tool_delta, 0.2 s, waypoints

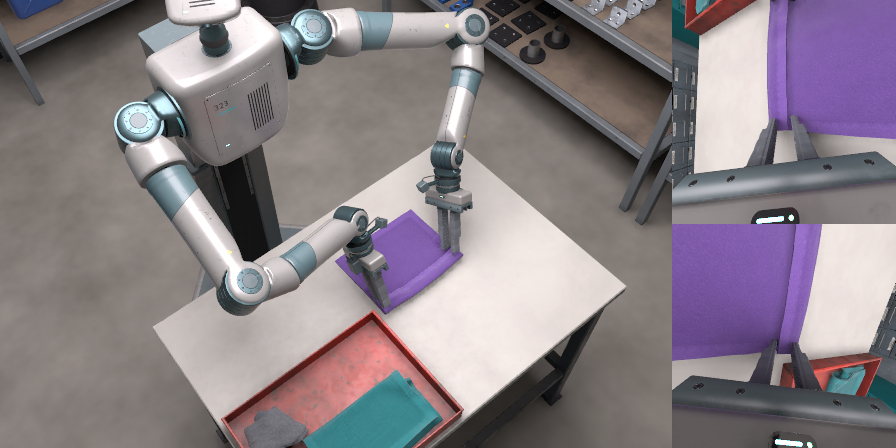R 24 1664 913, 28 89 -36, 54 -45 -71, 27. L 218 1663 1072, 4 83 -55, -66 44 61, 27. Base. Camera 1690, -5 82 57, 100 6 0

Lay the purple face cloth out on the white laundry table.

R500496487503500500506 L503507488498500500507 B500500500
